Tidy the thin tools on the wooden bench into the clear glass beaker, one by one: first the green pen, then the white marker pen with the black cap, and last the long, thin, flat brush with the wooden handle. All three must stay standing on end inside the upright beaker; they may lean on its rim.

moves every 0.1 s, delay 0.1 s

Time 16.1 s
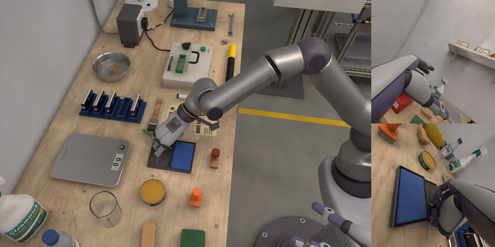C554 R481715377474595518430494429000t517538613i524559615m506536598r489531588 L553636287423521560563540567105t517512636i528385637m506384638r482384634

R500500500t501503498i500496496m500498495r500498495
Rm500498495
R500499500t500504499i499494497m500498495r500499495
R500496500m500498495r500499495
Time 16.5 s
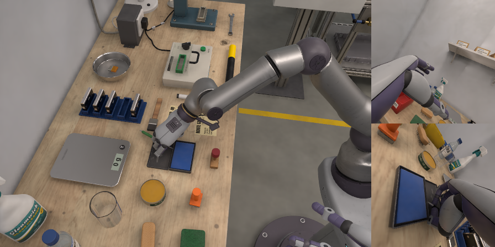C554 R481715377474595518430494429000t517540612i524559614m505535594r489529584 L553636287423521560563540567105t517512636i528385637m506384638r482384634

R500493500m500498495r500499495
R500491500t501503498m500498495r500499495
R500490500m500499495r500499495
R500488500m500499495r500499495
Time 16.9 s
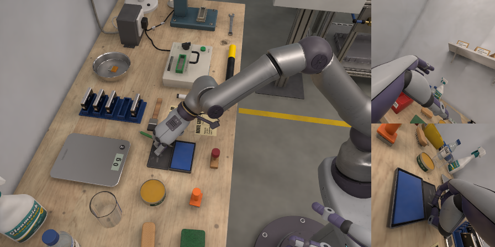C554 R481712377474595517430494429000t517540613i524559615m506532588r489528578 L553636287423521560563540567105t517512636i528385637m506384638r482384634

R500487500m500499495r500500495
R500487500
R500488500m500500496r500501497
R500492500
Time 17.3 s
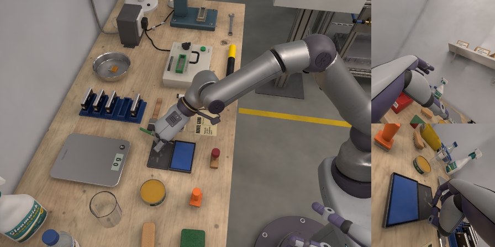C554 R481707377474595518430494429000t517541613i524559615m506531582r489528572 L553636287423521560563540567105t517512636i528385637m506384638r482384634

R500497500
hold
hold
R495492494494505499500
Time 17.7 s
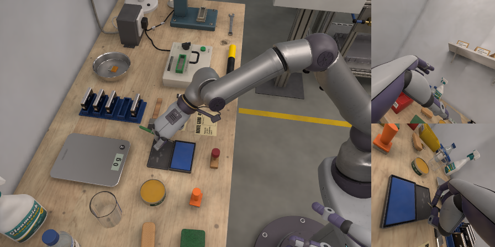C554 R481705377474595518430494429000t517541613i524559615m505531579r489528571 L553636287423521560563540567105t517512636i528385637m506384638r482384634

R490483488488511499500
R486477484484514498500
R484473482481516498500
R484472480480516498500
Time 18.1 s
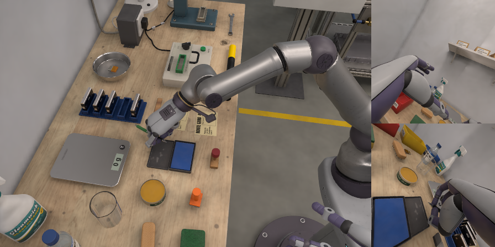C554 R476696370479598500417482448000t517541613i524559615m505531579r489528571 L553636287423521560563540567105t517512636i528385637m505384638r482384634

R484472480479516498500
R484474480478515497500
R484474480478514496500
R484475480478514496500
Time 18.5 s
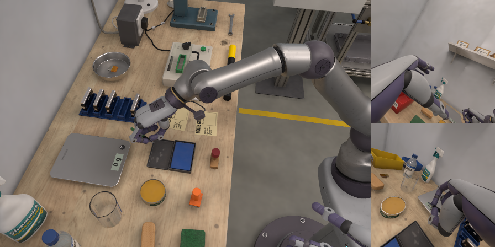C554 R470685361481595477407474472000t517541613i524559615m506531579r489528571 L553636287423521560563540567105t517512636i528385637m505384638r482384634

R484476481478514496500
R484476481478513496500
R484478480477512495500
R485478480477512494500
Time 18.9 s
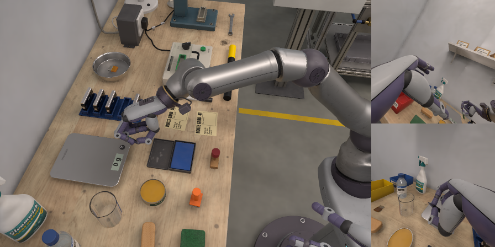C554 R462673350479582447403478504000t517541613i524559615m505531579r489528571 L553636287423521560562540567105t517512636i528385637m505384638r482384634

R484479480476512494500
R484479479476511495500
R484480479476510494500
R485481479476509494500
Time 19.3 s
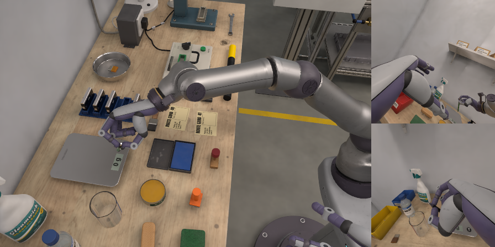C554 R455664341476564427403491524000t517541613i524559615m505531579r489528571 L553636287423521560562540567105t517512636i528385637m505384638r482384634

R485483480476508494500
R485483479476508494500
R485485478475507494500
R486492477474506494500
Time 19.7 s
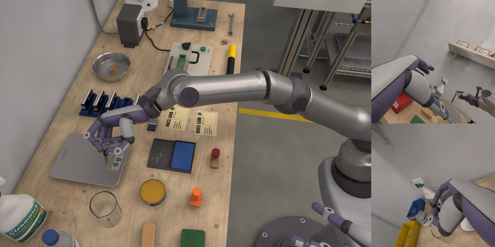C554 R449655331471537412407511535000t517541613i524559615m505531579r489528571 L553636287423521560562540567105t517512636i528385637m505384638r482384634

R488502479476505495500
R492516486483504497500
R496527494491503498500t501502499i499493495m500501499
R498519500
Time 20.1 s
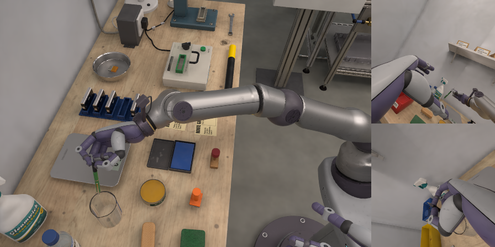C554 R444659323466511407411529536000t517541613i524559615m506531579r489528571 L553636287423521560563540567105t517512636i528385637m505384638r482384634

hold
R500501500500500499500
hold
hold
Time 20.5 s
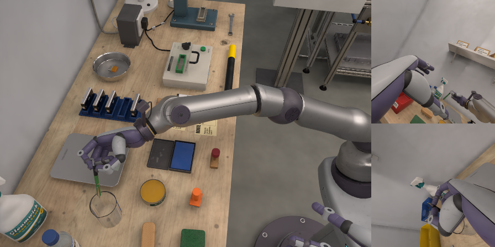C554 R444661323465510407412530536000t517540613i524559615m506532579r489528571 L553636287423521560563540567105t517512636i528385637m505384638r482384634

R499508501499503498500
R497517502499506495500
R495524499502504494500
R494529495506501494500
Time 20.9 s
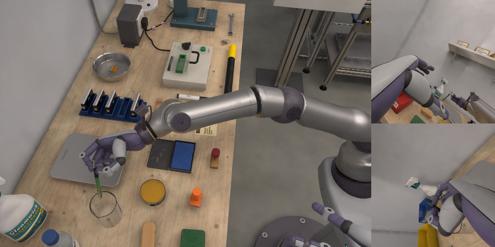C554 R443665324461512409415534540000t517540613i524559615m506532579r489528571 L553636287423521560563540567105t517512636i528385637m505384638r482384634

R494531494507500495500
R495529494507500495500
R495527495506500495500
R496524496505500496500
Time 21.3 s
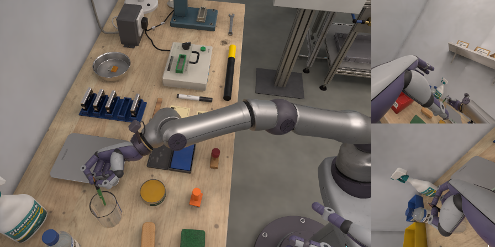C554 R441679321463524410418537544000t517540613i524559615m505532579r489528571 L553636287423521560563540567105t517512636i528385637m506384638r482384634

R497519498503500498500
R498516498502500499500
R499512499
R499509500
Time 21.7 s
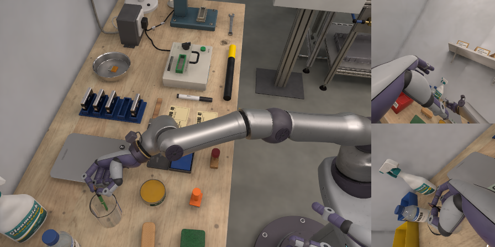C554 R439687320464529411419537545000t517540613i524559615m506532579r489528571 L553636287423521560563540567105t517512636i528385637m505384638r482384634

R500504501
R500502500
hold
hold
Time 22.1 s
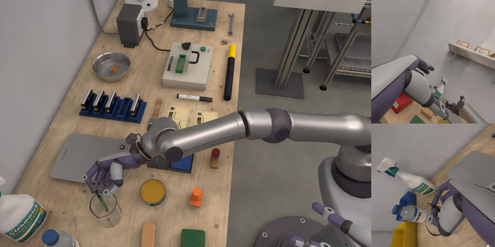C554 R439689320464529411419537545000t517540613i524559615m506532579r489528571 L553636287423521560563540567105t517512636i528385637m505384638r482384634

Rt501501499i500495496
Rt500501500i500498499
Rt500499500i500501500
Rt500498500i500501500
Ri500502500
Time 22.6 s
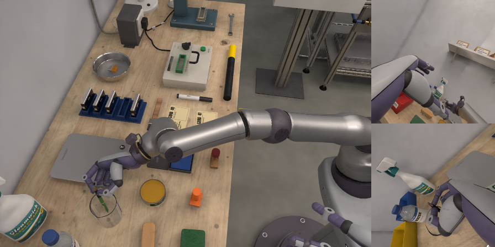C554 R439689320464529411419537545000t517540613i524560615m505532579r489528571 L553636287423521560563540567105t517512636i528385637m505384638r482384634

Rt500497500i500502500
Rt500494500i501507499m500500503r500500503
Rt500490501i501512499m500502510r500501509
Rt500493501i501510499m500502510r500501512
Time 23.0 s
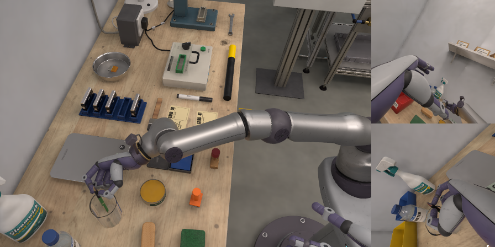C554 R439689320464529411419537545000t517536613i524564615m505532579r489528571 L553636287423521560563540567105t517512636i528385637m505384638r482384634

Rt500496500m500503510r500501512
Ri500501500m500503509r500502509
Rt500500499m500502508
Rm500501507r500501503
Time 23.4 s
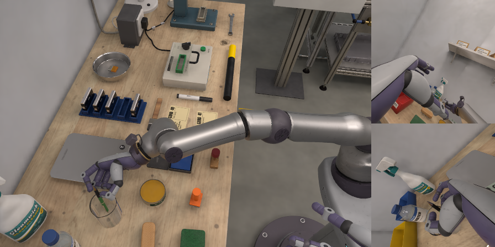C554 R439689320464529411419537545009t517529614i525573614m506535592r489529585 L553636287423521560563540567105t517512636i528385637m505384638r482384634

hold
hold
R505489511502499501500t500497501i501504500
R510478523506498502500
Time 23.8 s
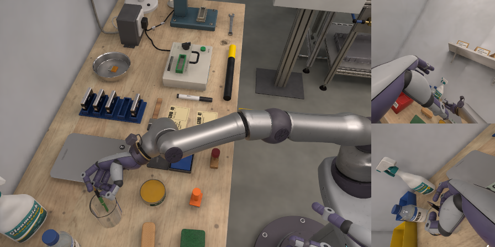C554 R440689321464529411419537545009t517529613i525573614m506536598r489530588 L553636287423521560563540567105t517512636i528385637m506384638r482384634

R516475534514497504500t500497501
R520481536520495506500
R522486535523493508500
R521494531525492509500
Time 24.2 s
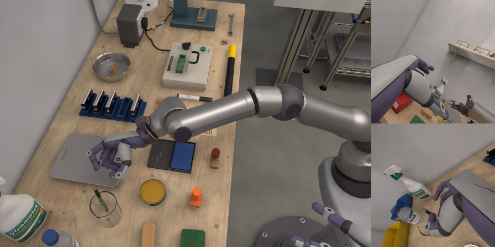C554 R446680334466543417415523547014t517526614i525577614m505536598r489530588 L553636287423521560563540567105t517512636i528385637m506384638r482384634

R521496530525491509500
R521498529524490509500
R521499529524489509500
R521499529524489509500
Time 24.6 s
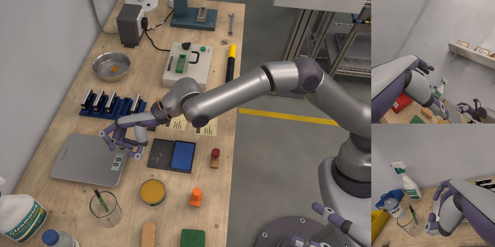C554 R456679350468569435407491535015t517526614i525577614m506536598r489530588 L553636287423521560563540567105t517512636i528385637m506384638r482384634

R522499528523489509500
R523500529522488509500
R523502530522488509500
R524502529522487509500
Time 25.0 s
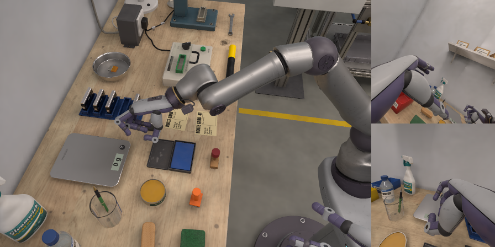C554 R466679364467584457406469511015t517526614i525577614m505536598r489530588 L553636287423521560563540567105t517512636i528385637m505384638r482384634

R525503529522486509500
R525504530522486509500
R526504531522485508500
R527505532521485508500
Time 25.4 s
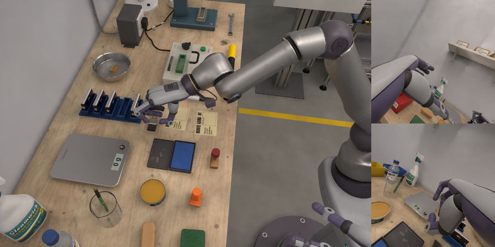C554 R476681378461590480412457479015t517526614i525577614m505536598r489530588 L553636287423521560563540567105t517512636i528385637m505384638r482384634

R527506533521485508500
R528507534522485508500
R528507534521485508500
R529507535521485507500
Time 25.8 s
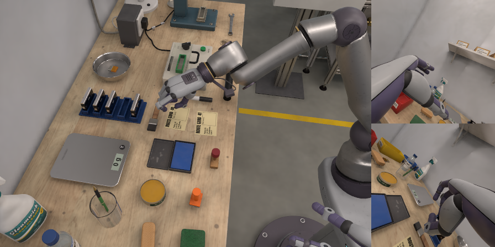C554 R486682392453588497425458449015t517526614i525577614m505536598r489530588 L553636287423521560563540567105t517512636i528385637m506384638r482384634

R529508537521484506500
R530509537521484506500
R531511538521484505500
R530513537521484504500
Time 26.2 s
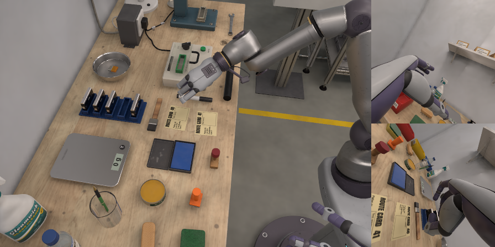C554 R499685409442581512445472422015t517526614i525577614m505536598r489530588 L553636287423521560563540567105t517512636i528385637m506384638r482384634

R530522537521484503500
R528530534519485502500
R520534525513489501500
R511533515507494500500
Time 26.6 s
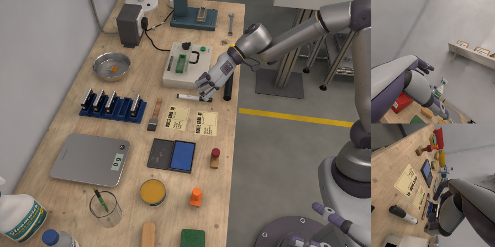C554 R512694424433572520467496406015t517526614i525577614m505536598r489530588 L553636287423521560563540567105t517512636i528385637m506384638r482384634

R505522506
R501507502501500500500
hold
R499500500500500499500
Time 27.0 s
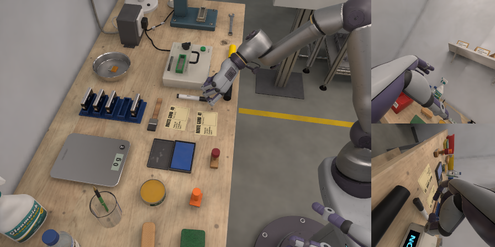C554 R515703428431570521472502404015t517526614i525577614m505536598r489530588 L553636287423521560563540567105t517512636i528385637m506384638r482384634

hold
R500500500
hold
hold
hold
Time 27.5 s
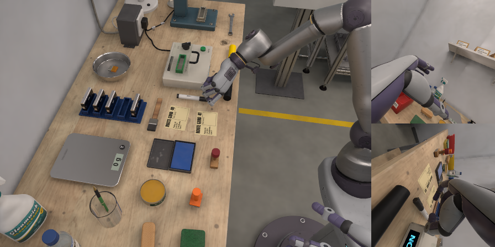C554 R515703428432570521472502404015t517526614i525577614m506536598r489530588 L553636287423521560563540567105t517512636i528385637m505384638r482384634

hold
R501509500
R501517501
R501519501
R501517501
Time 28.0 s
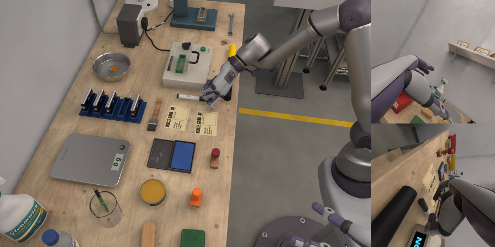C554 R515709428432570521473502404015t517526614i525577614m505536598r489530588 L553636287423521560563540567105t517512636i528385637m505384638r482384634

R500515500
R500513500
R500510500
R500509500
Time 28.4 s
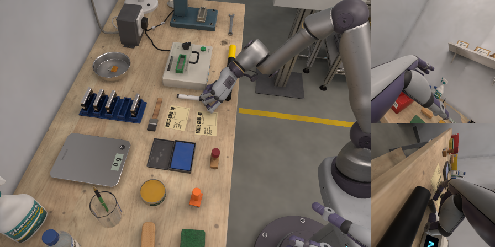C554 R515714428432570521473502404014t517526614i525577614m506536598r489530588 L553636287423521560563540567105t517512636i528385637m506384638r482384634

R500506500
Ri500501501
hold
Ri500502502
R501504501
R501503501i500502503
R501501501t500502499i500499502
